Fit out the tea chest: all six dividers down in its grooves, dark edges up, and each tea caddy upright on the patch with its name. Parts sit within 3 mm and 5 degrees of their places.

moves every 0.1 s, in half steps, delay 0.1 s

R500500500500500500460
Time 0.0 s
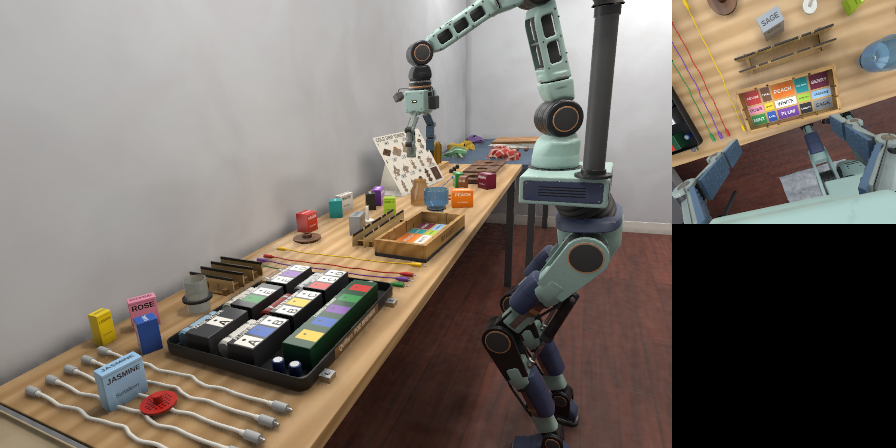C516 R562547588501600500554500584138e641440592

R496502505500506500460
R489506513500518500460
R475526527500538500460
R464554543500560500460
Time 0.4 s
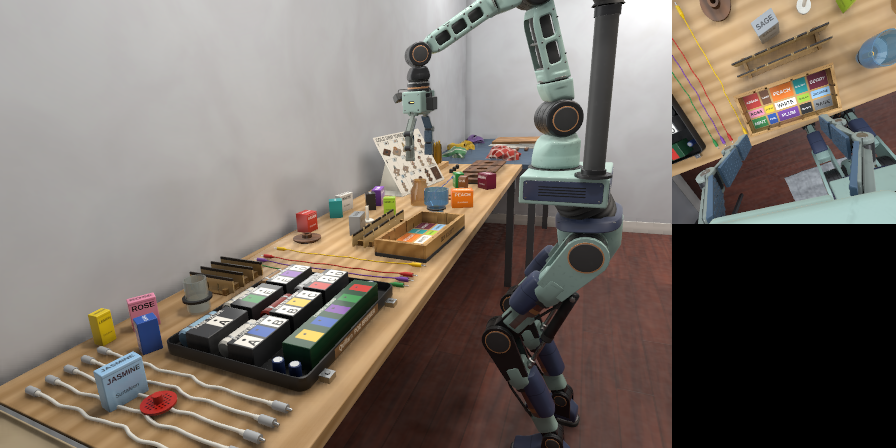C516 R561548590501600500561500579107e640441592

R452582556500578500460
R446598565501592502460
R443604568500596503460
R441608569500600503468
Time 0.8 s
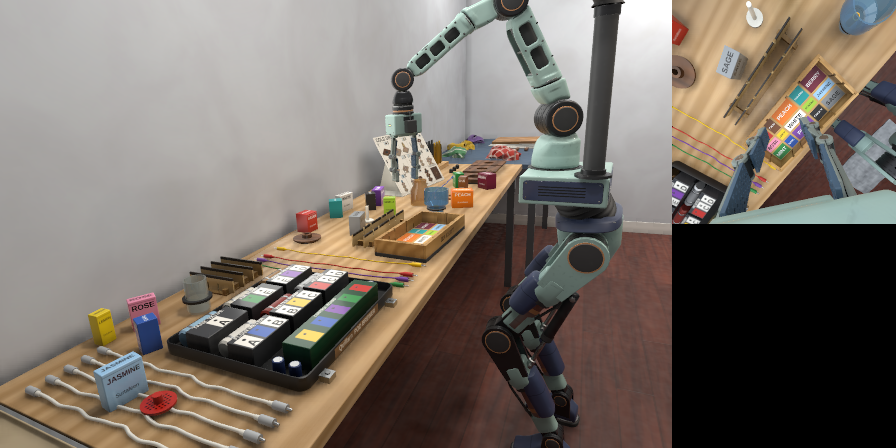C516 R552563600501600500592499538056e625446594

R443606565501594502500
R450602558501584502500
R461582545502564503500
R475554530502542503500
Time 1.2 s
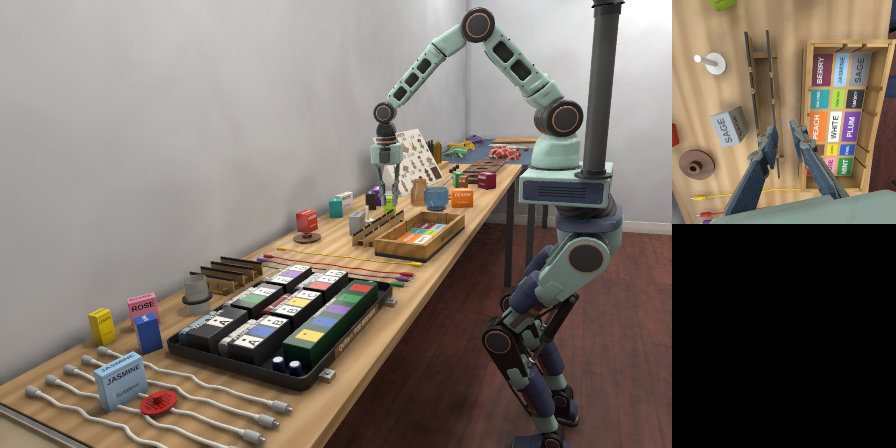C516 R539589616501600499593498463024e604460597

R488528514500522503500
R493510505
R498502501501500502500
hold
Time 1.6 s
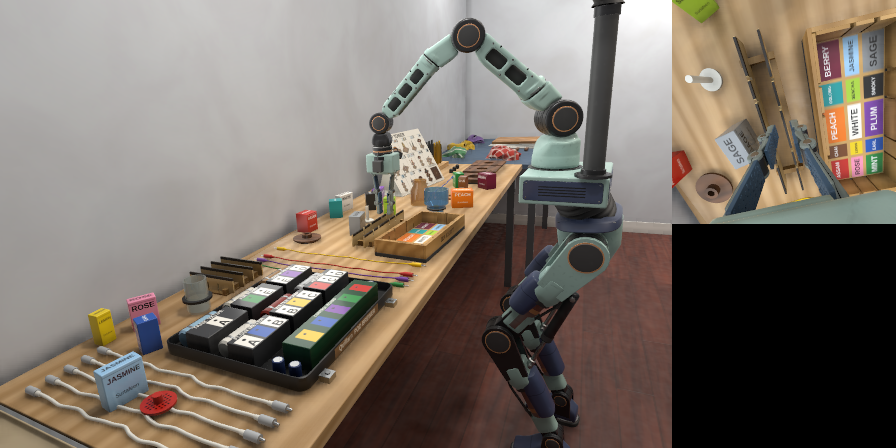C516 R536594619500600499587499450024e598466598

hold
R500508497
R499522496
R498534494
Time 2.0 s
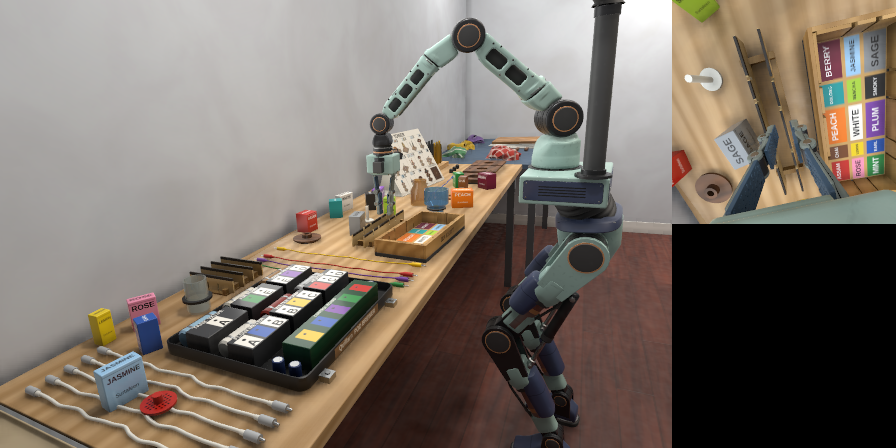C516 R536596619500600500587500451024e598466597

R499540498
R500538500
R500530500501500502476
R502518499
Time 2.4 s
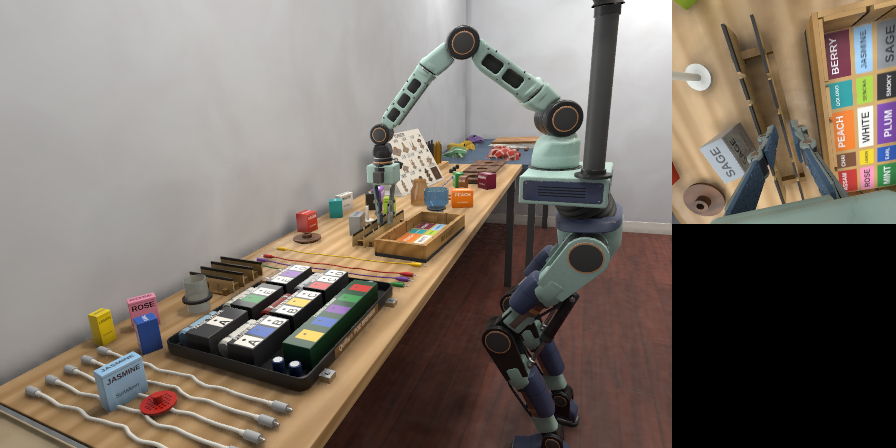C516 R536603618500600500587500451024e594470598

hold
hold
hold
hold
